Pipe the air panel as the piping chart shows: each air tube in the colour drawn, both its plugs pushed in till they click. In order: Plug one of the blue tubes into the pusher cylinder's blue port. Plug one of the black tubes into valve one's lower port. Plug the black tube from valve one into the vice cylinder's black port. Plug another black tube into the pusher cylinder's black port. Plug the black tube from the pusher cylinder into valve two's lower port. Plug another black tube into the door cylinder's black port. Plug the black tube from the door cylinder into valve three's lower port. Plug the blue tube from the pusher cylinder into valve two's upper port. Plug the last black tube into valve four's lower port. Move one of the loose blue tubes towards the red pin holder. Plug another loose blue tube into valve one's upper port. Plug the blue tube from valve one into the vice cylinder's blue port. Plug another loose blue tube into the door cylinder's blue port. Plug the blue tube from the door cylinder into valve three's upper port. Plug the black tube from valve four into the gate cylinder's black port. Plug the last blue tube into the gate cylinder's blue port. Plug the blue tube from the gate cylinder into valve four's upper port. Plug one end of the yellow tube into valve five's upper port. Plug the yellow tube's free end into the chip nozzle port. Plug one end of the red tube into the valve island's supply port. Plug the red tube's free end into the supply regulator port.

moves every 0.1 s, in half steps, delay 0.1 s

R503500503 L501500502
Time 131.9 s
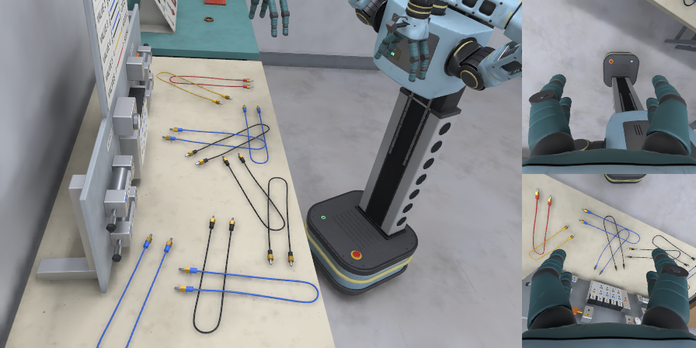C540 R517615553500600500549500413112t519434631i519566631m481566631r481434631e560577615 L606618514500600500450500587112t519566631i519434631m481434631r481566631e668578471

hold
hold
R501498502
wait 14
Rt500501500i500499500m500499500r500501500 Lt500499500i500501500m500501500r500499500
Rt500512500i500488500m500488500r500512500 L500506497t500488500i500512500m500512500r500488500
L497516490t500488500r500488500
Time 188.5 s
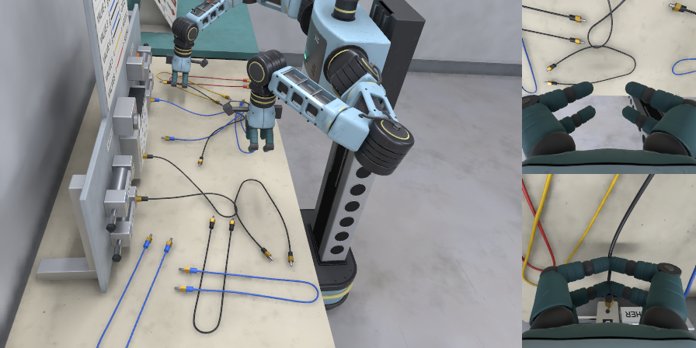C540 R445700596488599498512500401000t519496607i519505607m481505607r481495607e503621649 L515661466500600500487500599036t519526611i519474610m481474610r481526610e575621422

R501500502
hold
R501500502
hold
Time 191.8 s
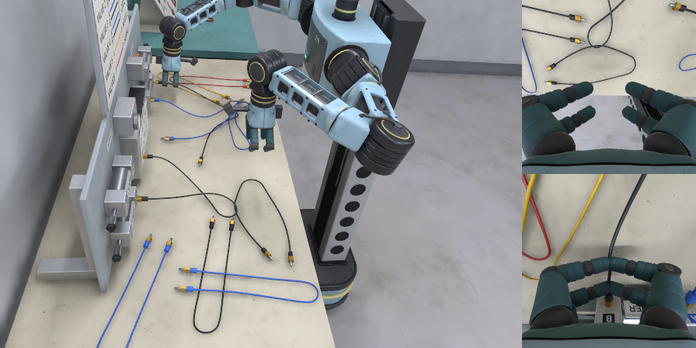C540 R438700596493600499512500401000t519496607i519505607m481505607r481495607e499622643 L515661466500600500487500599036t519526611i519474610m481474610r481526610e575621422

hold
hold
hold
hold
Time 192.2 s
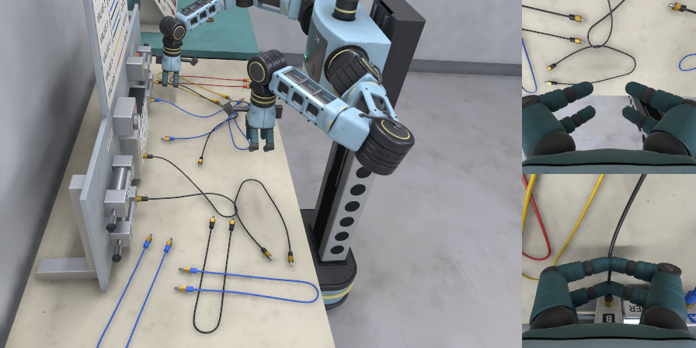C540 R438700596493600499512500401000t519496607i519505607m481505607r481495607e499622643 L515661466500600500487500599036t519526611i519474610m481474610r481526610e575621422

R491498502
R482498499
R476498499
R475498497
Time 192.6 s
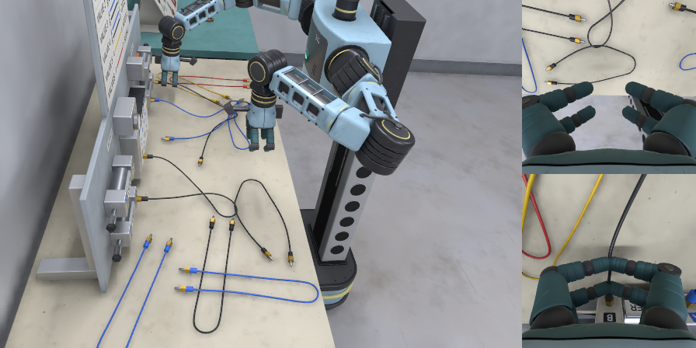C540 R437700596493600500512500401000t519496607i519505607m481505607r481495607e498623641 L515661466500600500487500599036t519526611i519474610m481474610r481526610e575621422

R473500498
R476500499
hold
R480498501
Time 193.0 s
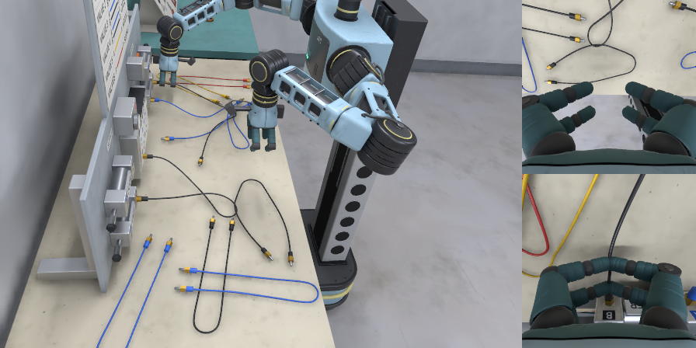C540 R436700596493600500512500401000t519496607i519505607m481505607r481495607e497623640 L516661466500600500487500599036t519526611i519474610m481474610r481526610e575620422

R488500502
R498500501
R507498502
R512498503e503490507
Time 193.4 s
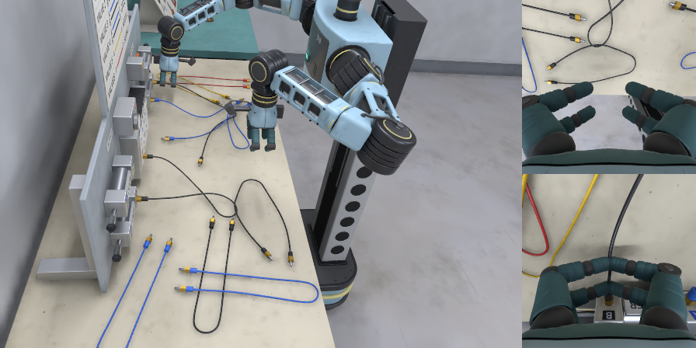C540 R436700596492600499512500401000t519496607i519505607m481505607r481495607e498623641 L515661466500600500487500599036t519526611i519474610m481474610r481526610e575620422

R512498503
R510498502500500497500
Rt500512489i500482482m500482482r500518482
Rt500510492i500485486m500485486r500515486
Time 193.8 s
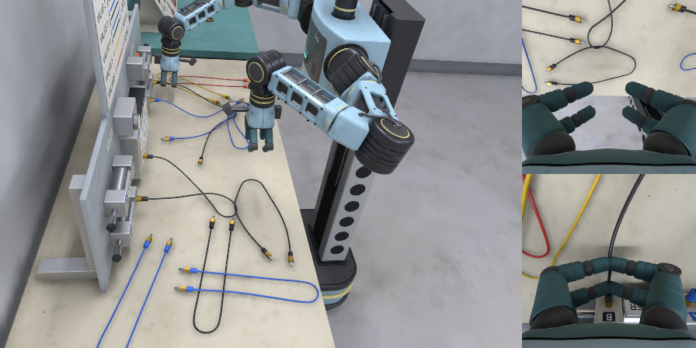C540 R437700596493600500512500401000t519496607i519505607m481505607r481495607e498622642 L514661466500600500487500599036t519526611i519474610m481474610r481526610e576620422

Rt500511491i500483484m500483484r500517484
Rt500512489i500481482m500481482r500518482
Rt500513488i500481480m500481480r500519480
Rt500512489i500481481m500481481r500519481
R501500502t500505494i500489489m500489489r500511489
R498498501t500491501i500506499m500506499r500494499
R501490502t500482503i500519503m500519503r500481503
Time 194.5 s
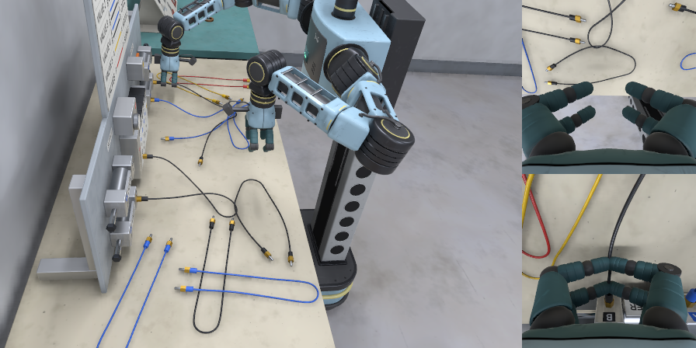C540 R437700596494600500512500401000t519495607i519505607m481505608r481495608e498622642 L514661466500600500487500599036t519526611i519474610m481474610r481526610e576620422

R507478502t500482503i500522503m500521503r500478503
R522458508499500498500t500485502m500518502r500482502
R541442519499500496500t500493501i500508501m500508501r500492501
R570436536499500493500t500498500i500502500m500502500r500498500
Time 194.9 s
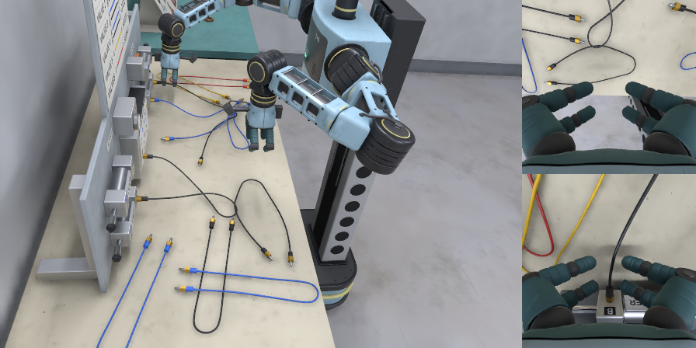C540 R439695597494600499512500401035t519475610i519526610m481526610r481474610e500619645 L514661466500600500487500599036t519526611i519474610m481474610r481526610e576620422

R595438552500500490500
R610440563500500490500e575478581
R615440570501500492500e589482582
R616442571
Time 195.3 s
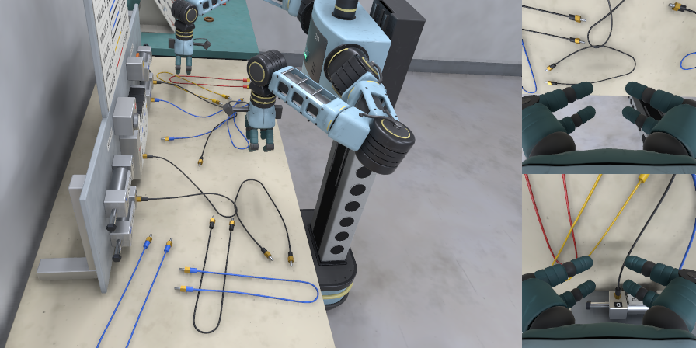C540 R454685606498600499512499401035t519474610i519526610m481526610r481474610e513615659 L515661466500600500487500599036t519526611i519474610m481474610r481526610e576620422

R617444573
R616444574
R616442574
R614442572
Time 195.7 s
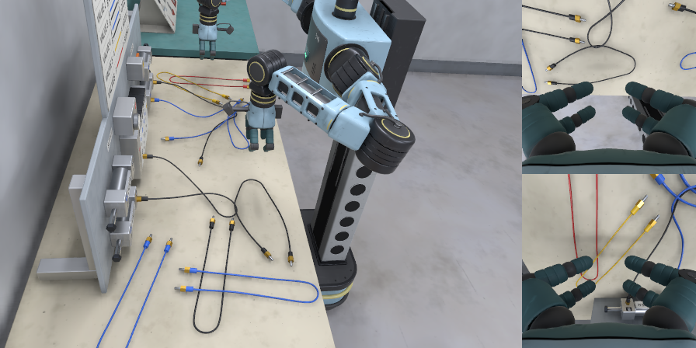C540 R474675618498600499512499401035t519474610i519526610m481526610r481474610e534618672 L515661466500600500487500599036t519526611i519474610m481474610r481526610e576620422

R613444571
R603450564
R588456555
R565468540e568532502
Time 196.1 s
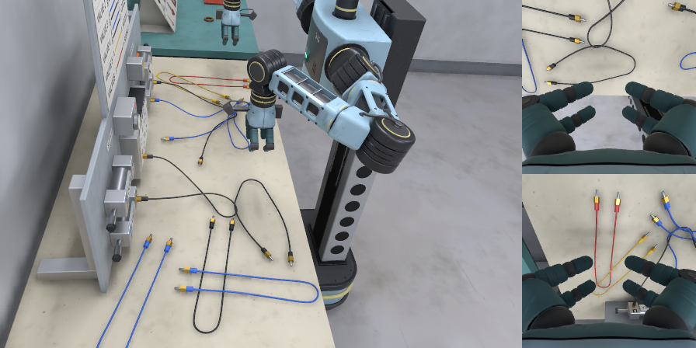C540 R492665630498600499512499401035t519474610i519526610m481526610r481474610e555624676 L515661466500600500487500599036t519526611i519474610m481474610r481526610e575620422

R545480528
R525490516
hold
hold
